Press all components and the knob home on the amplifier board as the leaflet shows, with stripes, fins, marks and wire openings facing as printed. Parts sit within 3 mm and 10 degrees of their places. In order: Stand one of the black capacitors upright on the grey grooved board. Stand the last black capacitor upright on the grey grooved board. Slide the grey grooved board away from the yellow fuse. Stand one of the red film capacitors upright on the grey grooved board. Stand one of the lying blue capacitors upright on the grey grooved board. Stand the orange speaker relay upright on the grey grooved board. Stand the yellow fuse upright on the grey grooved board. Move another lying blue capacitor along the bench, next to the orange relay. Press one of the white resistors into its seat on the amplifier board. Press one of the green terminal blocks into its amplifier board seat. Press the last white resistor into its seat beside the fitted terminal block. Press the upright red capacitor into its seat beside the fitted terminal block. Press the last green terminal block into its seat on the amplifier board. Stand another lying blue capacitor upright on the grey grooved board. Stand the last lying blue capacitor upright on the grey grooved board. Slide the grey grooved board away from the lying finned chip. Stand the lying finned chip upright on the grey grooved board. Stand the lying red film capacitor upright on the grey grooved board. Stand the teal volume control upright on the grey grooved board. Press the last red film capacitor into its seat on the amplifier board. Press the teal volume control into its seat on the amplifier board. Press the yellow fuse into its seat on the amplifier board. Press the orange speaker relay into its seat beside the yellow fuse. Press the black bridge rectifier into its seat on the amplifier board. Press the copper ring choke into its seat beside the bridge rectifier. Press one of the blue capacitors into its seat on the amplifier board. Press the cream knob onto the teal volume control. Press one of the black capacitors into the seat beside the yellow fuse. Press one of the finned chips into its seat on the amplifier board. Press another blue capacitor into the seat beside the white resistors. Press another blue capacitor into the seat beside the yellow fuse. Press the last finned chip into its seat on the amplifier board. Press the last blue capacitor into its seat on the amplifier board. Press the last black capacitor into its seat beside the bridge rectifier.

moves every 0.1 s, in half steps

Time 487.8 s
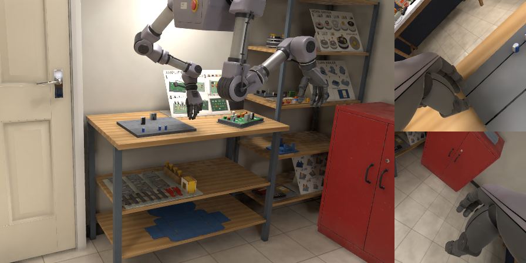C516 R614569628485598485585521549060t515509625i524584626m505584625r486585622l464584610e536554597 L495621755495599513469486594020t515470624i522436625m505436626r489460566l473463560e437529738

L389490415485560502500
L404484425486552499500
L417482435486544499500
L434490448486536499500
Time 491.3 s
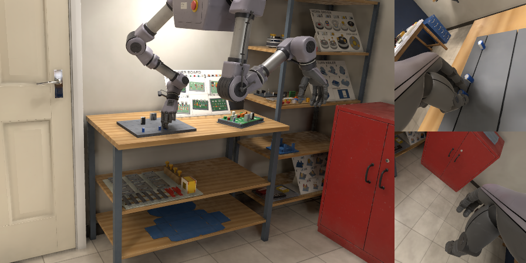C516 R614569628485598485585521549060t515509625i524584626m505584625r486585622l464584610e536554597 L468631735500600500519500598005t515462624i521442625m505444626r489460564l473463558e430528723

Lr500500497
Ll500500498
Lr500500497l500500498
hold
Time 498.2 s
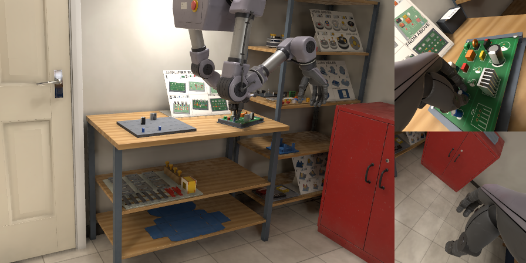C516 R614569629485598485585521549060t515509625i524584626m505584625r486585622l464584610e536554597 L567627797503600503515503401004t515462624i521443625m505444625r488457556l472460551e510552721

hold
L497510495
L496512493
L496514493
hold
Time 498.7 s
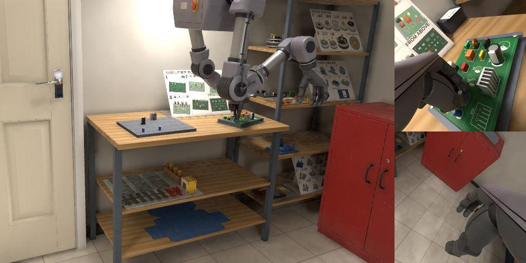C516 R614569629485598485585521549060t515509625i524584626m505584625r486585622l464584610e536554597 L567628797503600503515503401004t515462624i521443625m505445625r488457556l472460551e510552721

hold
hold
Lt503478491i499511495m500511494
Lm500512494
L497514495t503477491
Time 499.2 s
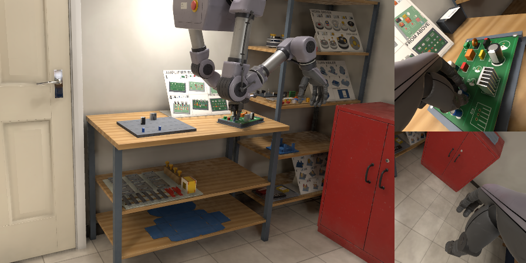C516 R614569629485598485585521549060t515509625i524584626m505584625r486585622l464584610e536554597 L567628797503600503515503401003t515462624i521443624m505445625r488457556l472460551e510552721

L496516493
L495518491
L494516494
L493516492
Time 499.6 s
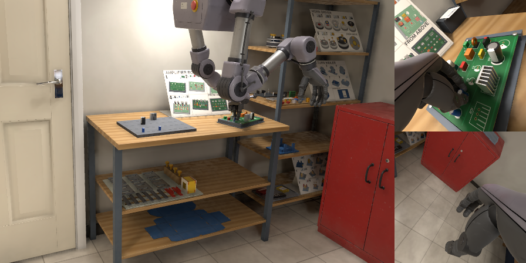C516 R614569629485598485585521549060t515509625i524584626m505584625r486585622l464584610e536554597 L567629797503600504515503401003t515462624i521442624m505445625r488457556l472460551e511552721

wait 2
L496514493
L498508497
L499500498t502483494i499509497m500509496
L500500500t501494498i500503499m500503498
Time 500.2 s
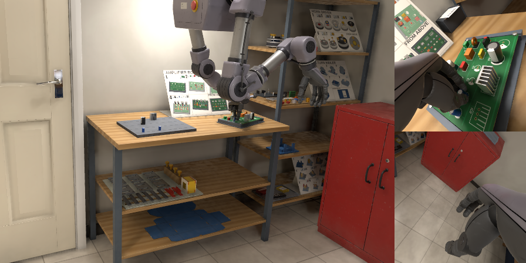C516 R614569628485598485585521549060t515509625i524584626m505584625r486585622l464584610e536554597 L567629797503600503515502401004t515461624i521442625m505444626r488457556l472460551e511552721

Lt500501500i500500499m500500499
Li500500499m500499500
Lt500501500i500499500
Lm500499500
L500500500t500503500i500497500m500497500
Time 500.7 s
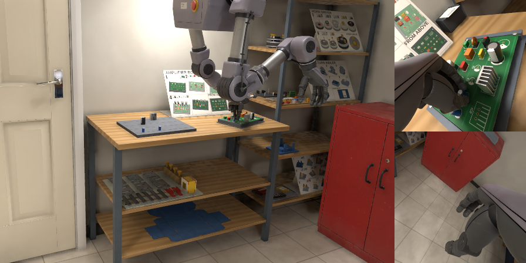C516 R614569628485598485585521549060t515509625i524584626m505584625r486585622l464584610e536554597 L567629797503600503515502401008t515464624i522440625m505443625r488457556l472460551e511552721

Lt500503500i500497500m500496500
Lm500495500
Li500499500
Li500502500
Li500503500
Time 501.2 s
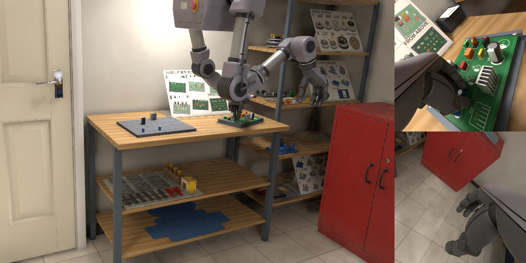C516 R614569628485598485585521549060t515509625i524584626m505584625r486585622l464584610e536554597 L567629797503600503515502401014t515467624i522437625m505438625r488457556l472460551e511552721

Li500503500
Li500502500
hold
Lt500502500i500499500m500499501
L500492500t500504500i500497500m500496500r500502505l500501504
L500484500i500496500m500496500r500501505
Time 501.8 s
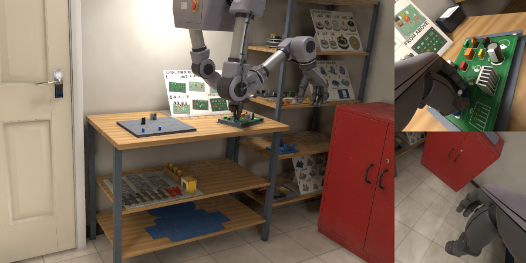C516 R614569628485598485585521549060t515509625i524584626m505584625r486585622l464584610e536554597 L567629797503600503515502401014t515468624i522439625m505438625r488457556l472460551e511552721

L500472500m500496500r500500506l500501504
L497462499m500499500r500501505l500501504
L500458500501500502500m500501500r500501504l500501504
L497458499m500502500r500502503l500501503
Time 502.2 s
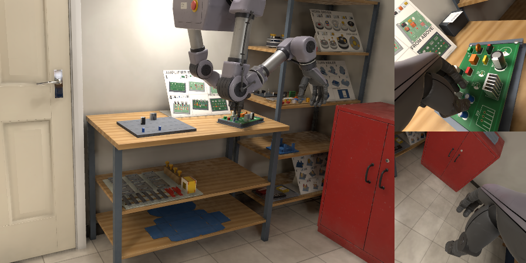C516 R614569628485598485585521549060t515509625i524584626m505584625r486585622l464584610e536554597 L567621797502600503515503401021t515471624i522436625m505434625r489459564l473462558e508553720

L489458493497494499500r500501502
L473462481496488498500
L456484473493482497500
L441510463492478495500
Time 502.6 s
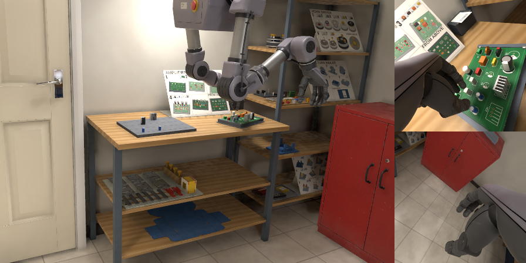C516 R614569628485598485585521549060t515509625i524584626m505584625r486585622l464584610e536554597 L562614793504600501523500403020t515471624i522436625m505435625r489460566l473462559e503554717

L423530453490470494500
L408540443490466494500
L398542435490460494500
L385542429488456496500
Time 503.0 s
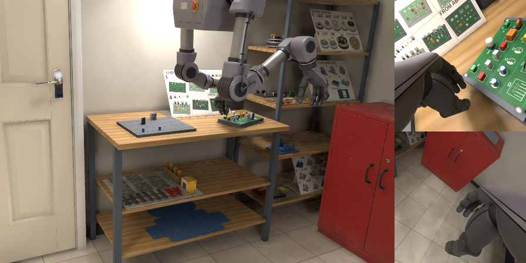C516 R614569628485598485585521549060t515509625i524584626m505584625r486585622l464584610e536554597 L544621781509599496546492411020t515471624i522436625m505435625r489460566l473462559e489556709

L382536426489454497500
L376528425490452499500
L378520424493452500500
L378512424494454501500
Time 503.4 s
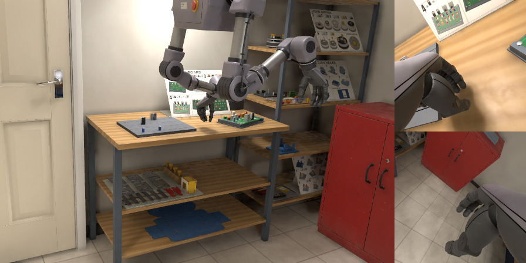C516 R614569628485598485585521549060t515509625i524584626m505584625r486585622l464584610e536554597 L519627765514599493572485432020t515471624i522436625m505435625r489460566l473462559e471553699

L377504422496454505500
L374498421495452508500
L380490423495452508500
L379482426499452510500
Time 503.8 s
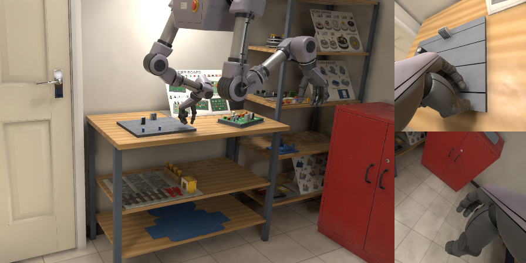C516 R614569628485598485585521549060t515509625i524584626m505584625r486585622l464584610e536554597 L494627748512599495591487462020t515471624i522436625m505435625r489460566l473462559e454546689

L388476429500458512500
L394472431500460512500
L410470442502464511500
L423472453502470511500
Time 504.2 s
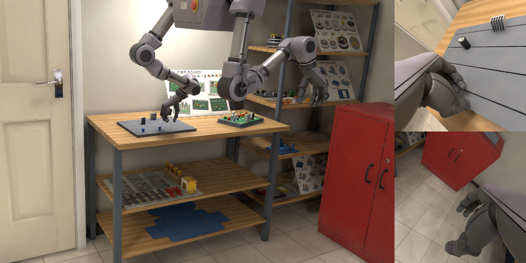C516 R614569628485598485585521549060t515509625i524584626m505584625r486585622l464584610e536554597 L472621734506600499599494489020t515471624i522436625m505435625r489460566l473462559e441536681

L440480461502476511500
L455492471501482509500
L474504480500490504500
L489512493501496502500
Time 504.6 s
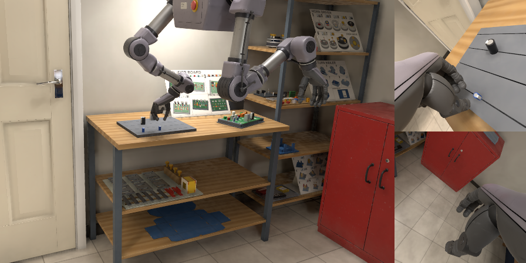C516 R614569628485598485585521549060t515509625i524584626m505584625r486585622l464584610e536554597 L461619727500600500600500503020t515471624i522436625m505435625r489460566l473462559e436531679

L499510498
hold
hold
hold
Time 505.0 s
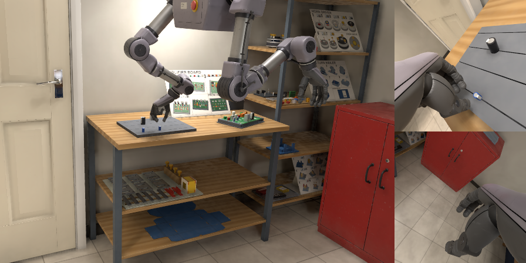C516 R614569628485598485585521549060t515509625i524584626m505584625r486585622l464584610e536554597 L461620727500600501600500504020t515471624i522436625m505435625r489460566l473462559e437531679

L499522510498502501500
L498540520
L499544522
L498534513
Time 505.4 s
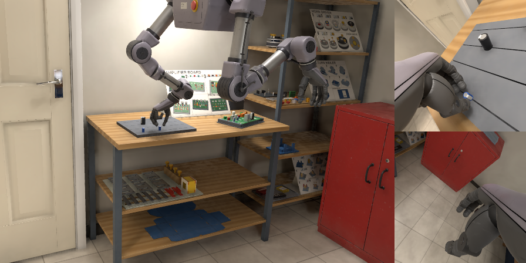C516 R614569628485598485585521549060t515509625i524584626m505584625r486585622l464584610e536554597 L461627730500600500600500503020t515471624i522436625m505435625r489460566l473462559e439534683

L498526504498500501500
L501518502
L500510500
hold
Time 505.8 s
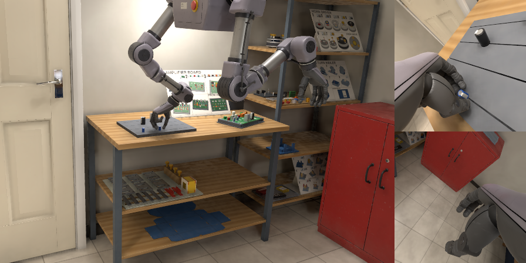C516 R614569628485598485585521549060t515509625i524584626m505584625r486585622l464584610e536554597 L461631730499600499600501503020t515471624i522436625m505435625r489460566l473462559e440536684

hold
Lt500498500m500502500
Lt500495500i500503501m500505500
Lm500505500
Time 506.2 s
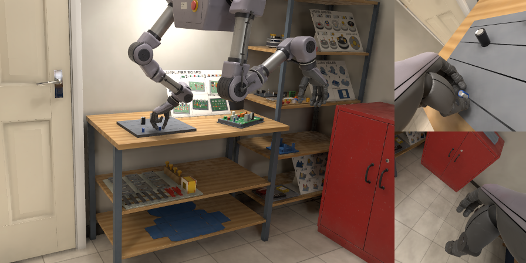C516 R614569628485598485585521549060t515509625i524584626m505584625r486585622l464584610e536554597 L461631730499600499600501503017t515469624i522436625m505438625r489460566l473462559e440536684

Lt500495500i500504500m500505500
Lt500496500i499506500m500505500
Lt500496500i499506500m500505500
Lt500501500i499506500m500506500
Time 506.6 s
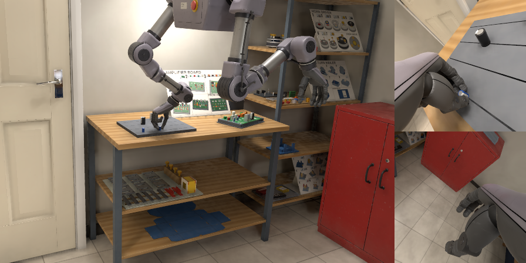C516 R614569628485598485585521549060t515509625i524584626m505584625r486585622l464584610e536554597 L461631730499600499600501503007t515465625i521442626m505443626r489460566l473462559e440536684

Lt500495498i500502498m500502498
Lt501486495i500504497m500504497r500499498l500500498
Lt502479492i500506497m500505496r500500497
Li499508497m500507496r500500497l500500497
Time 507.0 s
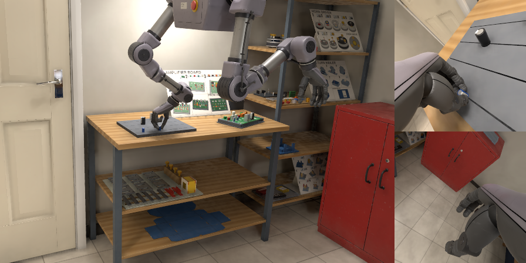C516 R614569628485598485585521549060t515509625i524584626m505584625r486585622l464584610e536554597 L461631730499600499600501503004t515462623i521442625m505444625r489460564l473462557e440536684

Lt502483494i499509497m500508496r500500497
Lt502484494i499510496r500500497l500500498
Lr500500497l500500498
Lr500499497l500500498
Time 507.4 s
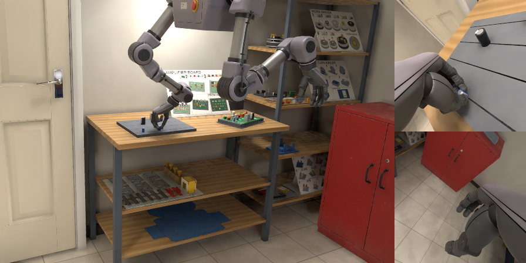C516 R614569628485598485585521549060t515509625i524584626m505584625r486585622l464584610e536554597 L461631730499600499600501503004t515462623i521442625m505444625r489460560l473462555e440536684

hold
L500494500r500499497l500499498
L500486500
L500478500
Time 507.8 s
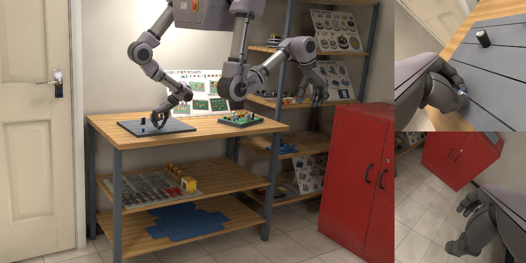C516 R614569628485598485585521549060t515509625i524584626m505584625r486585622l464584610e536554597 L461629730499600499600501503004t515462623i521442625m505444625r488459557l473461552e440536684

L500472500i499510497r500499499l500499499
L501466502
L501464502499502498500
L508462502496506498500
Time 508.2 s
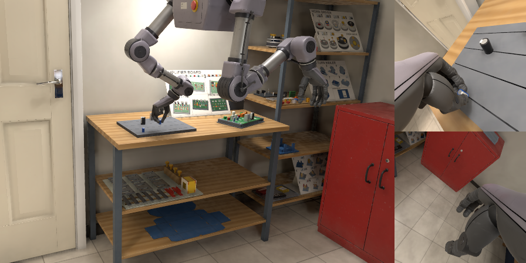C516 R614569628485598485585521549060t515509625i524584626m505584625r486585622l464584610e536554597 L461621731500600499600500502004t515462623i521442625m505444625r488458556l472461552e437533683

L517466506492510495500
L537482511487520489500
L551500516479530484500
L570512524473540479500
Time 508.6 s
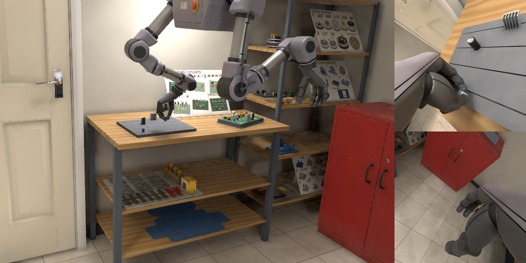C516 R614569628485598485585521549060t515509625i524584626m505584625r486585622l464584610e536554597 L468618732506599489599493489004t515462624i521442625m505444625r488458556l472461552e436533685

L585514529470550473500
L599514534470560469500
L612514540471568466500
L622512548473576463500
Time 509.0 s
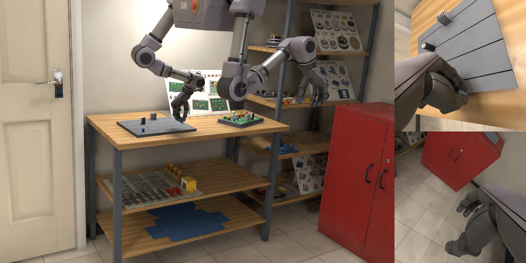C516 R614569628485598485585521549060t515509625i524584626m505584625r486585622l464584610e536554597 L492622740517590460578463449004t515462623i521442625m505444625r488458556l472461552e442540695

L626506555477580462500
L628502559484584461500t501485494r500499500l500499499
L629498565490586459500
L626494571499586459500
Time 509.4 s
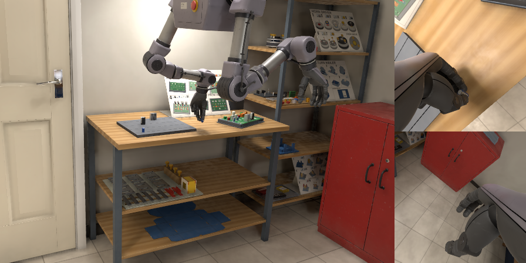C516 R614569628485598485585521549060t515509625i524584626m505584625r486585622l464584610e536554597 L515622750512581443532443424004t515462624i521442625m505444625r488457556l472460551e453547709

L626492579506586459500
L622490583514584461500
L621486591521584462500
L615484595528578465500
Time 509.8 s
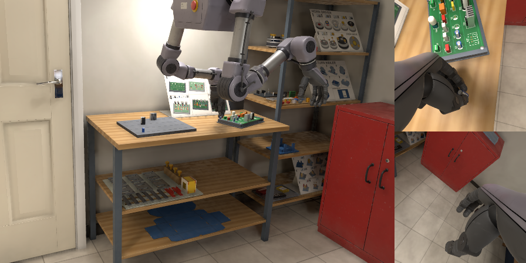C516 R614569628485598485585521549060t515509625i524584626m505584625r486585622l464584610e536554597 L543619771498586449459453422004t515462623i521442625m505444625r488457556l472460551e468551724

L612482598533574466500
L605480598538568470500
L594478595542562473500
L584480590541554475500
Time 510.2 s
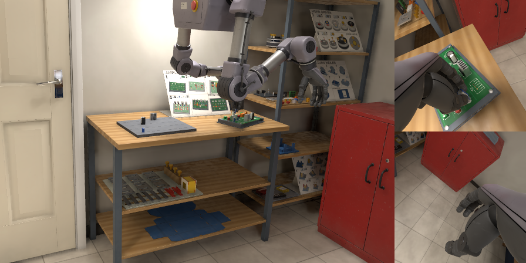C516 R614569628485598485585521549060t515509625i524584626m505584625r486585622l464584610e536554597 L563615793498597475419484444004t515462623i521442625m505444625r488457556l472460551e484550736

L571482581539542479500
L556488567535532484500
L544492555530526487500
L530504538521518492500
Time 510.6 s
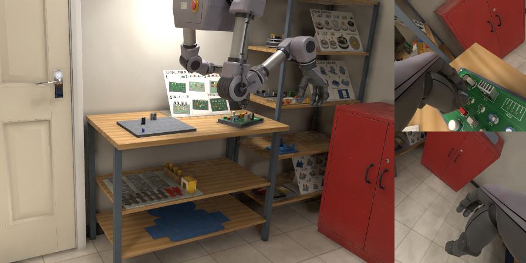C516 R614569628485598485585521549060t515509625i524584626m505584625r486585622l464584610e536554597 L575613807505600497407504463004t515462623i521442625m505444625r488457556l472460551e495547743

L520514525515510494500
L509520511
L504520502502502499500
L500512500
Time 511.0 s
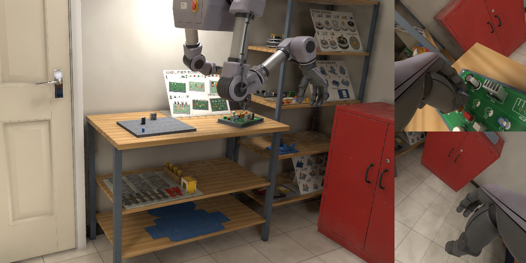C516 R614569628485598485585521549060t515509625i524584626m505584625r486585622l464584610e536554597 L577617810507600501406507467004t515462623i521442625m505444625r488457556l472460551e500546744

hold
hold
L500510500
L502520499499498498500
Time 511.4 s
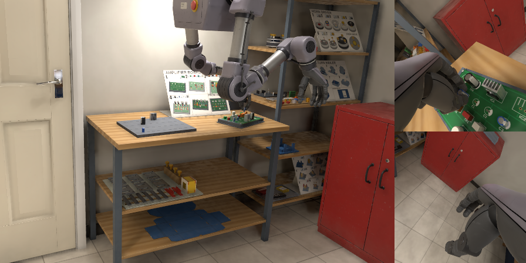C516 R614569628485598485585521549060t515509625i524584626m505584625r486585622l464584610e536554597 L577617810507600502406507466004t515462623i521442625m505444625r488457556l472460551e500546744

L502530499
L500534500
L500530500
L500524500
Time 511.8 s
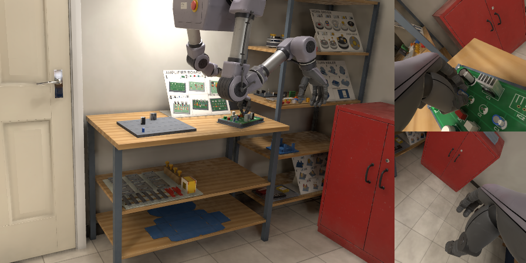C516 R614569628485598485585521549060t515509625i524584626m505584625r486585622l464584610e536554597 L577624810508600501406507466004t515462623i521442625m505444625r488457556l472460551e504545745

L500518500
L500512500
hold
L499504498
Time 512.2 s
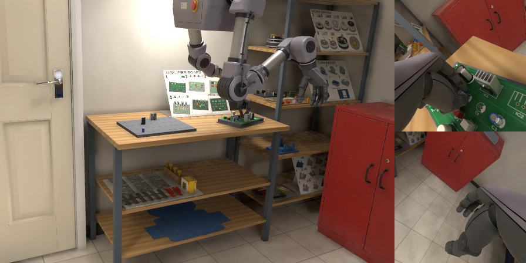C516 R614569628485598485585521549060t515509625i524584626m505584625r486585622l464584610e536554597 L577627810508600501406508466004t515462623i521442625m505444625r488457556l472460551e506544745

L500504500
L500506500
L499506498
L497510495
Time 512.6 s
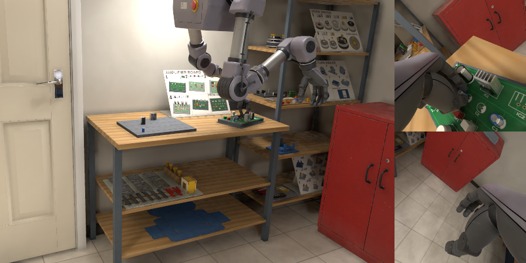C516 R614569629485598485585521549060t515509625i524584626m505584625r486585622l464584610e536554597 L577627810508600501406508466004t515462623i521443625m505444625r488457556l472460551e506544745

L495512496
L495512496
hold
L496510493
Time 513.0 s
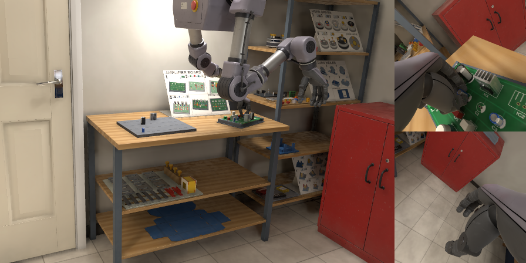C516 R614569629485598485585521549060t515509625i524584626m505584625r486585622l464584610e536554597 L577627810508600502406508466004t515462623i521443625m505444625r488457556l472460551e507544745

hold
hold
L498504497
L499496498t502485495i499510495
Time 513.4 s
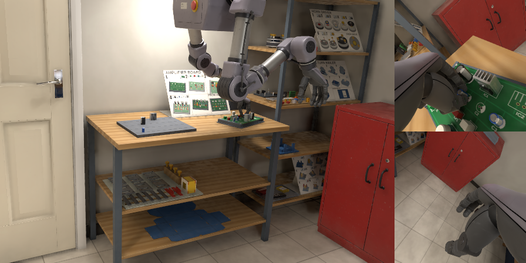C516 R614569628485598485585521549060t515509625i524584626m505584625r486585622l464584610e536554597 L577627810508600501406508466004t515462623i521443625m505444625r488457556l472460551e507544745

L499494498
L496496498
hold
L497498499
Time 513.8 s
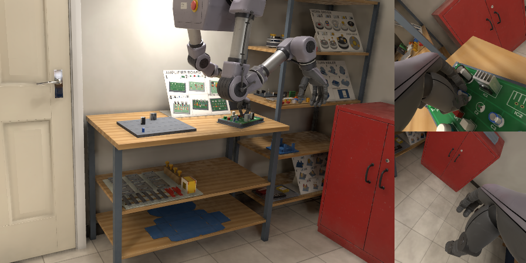C516 R614569628485598485585521549060t515509625i524584626m505584625r486585622l464584610e536554597 L577626810508600501406508466004t515462624i521443624m505444625r488457556l472460551e505545745

L500500500
L500502500
hold
L500502500
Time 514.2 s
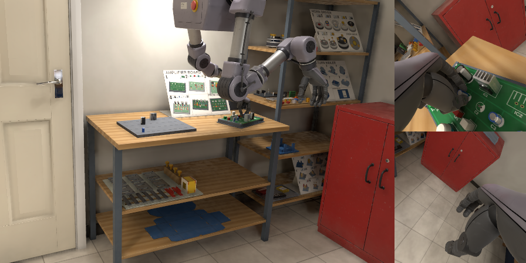C516 R614569628485598485585521549060t515509625i524584626m505584625r486585622l464584610e536554597 L577626810508600501406507466004t515462624i521443624m505444625r488457556l472460551e505545745

L499504498
L499506498
L499506498
L499506498
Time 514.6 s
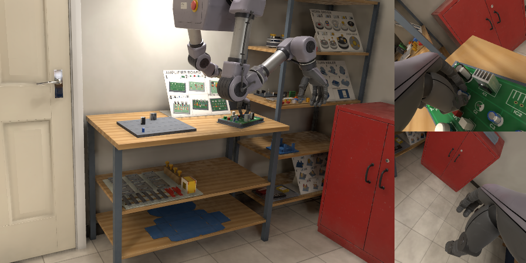C516 R614569628485598485585521549060t515509625i524584626m505584625r486585622l464584610e536554597 L577627810508600501406508466004t515462624i521443624m505444625r488457556l472460551e506545745

L498508497
L497510495
hold
L497508495498502501500
hold
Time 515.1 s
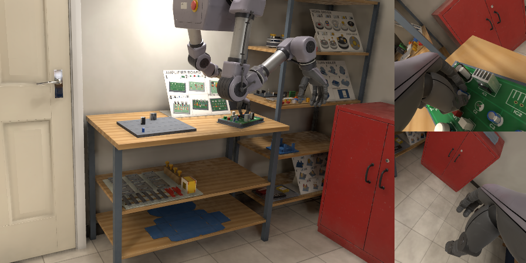C516 R614569629485598485585521549060t515509625i524584626m505584625r486585622l464584610e536554597 L577627810508600501406508466004t515463624i521443624m505445624r488457556l472460551e506545745

hold
L498504497i499509498
L500500500500500500500
L500498500
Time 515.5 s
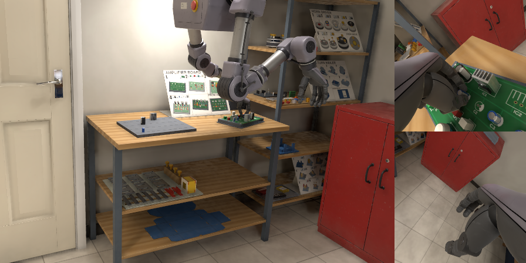C516 R614569628485598485585521549060t515509625i524584626m505584625r486585622l464584610e536554597 L577627809508600501406508466004t515462624i521443625m505444625r488457556l472460551e506544745

L498492501
L498482501
L500476500
L500480500
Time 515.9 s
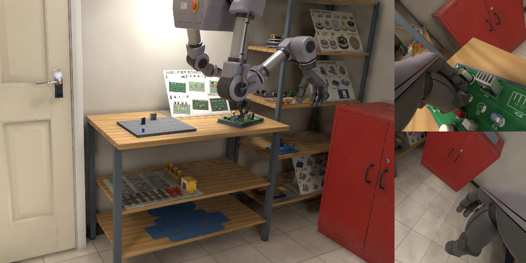C516 R614569628485598485585521549060t515509625i524584626m505584625r486585622l464584610e536554597 L577625810508600501406508466004t515463624i521443625m505444625r488457556l472460551e504545745

L500488500
L500500500
L500508500
L500508500
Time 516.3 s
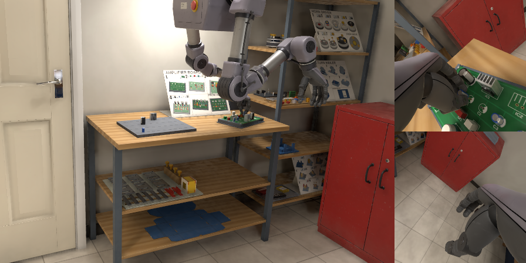C516 R614569628485598485585521549060t515509625i524584626m505584625r486585622l464584610e536554597 L577623809508600501406508466004t515463624i521443625m505444625r488457556l472460551e503545745

L500504500
hold
hold
L504508502502500503500
